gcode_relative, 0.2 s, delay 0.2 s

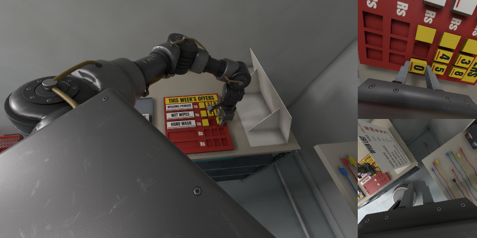R 624 -274 470, 23 19 -96, 47 -88 -6, 20. L 556 186 46, 0 0 -100, 65 76 0, 39. Base. Head 44 58. Camera 100 48 720, 38 37 -85, 70 -72 0

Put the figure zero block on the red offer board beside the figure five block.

T2 G91 G1 X0.0 Y0.0 Z0.0 A0.0 B0.0 C0.0 S30.9
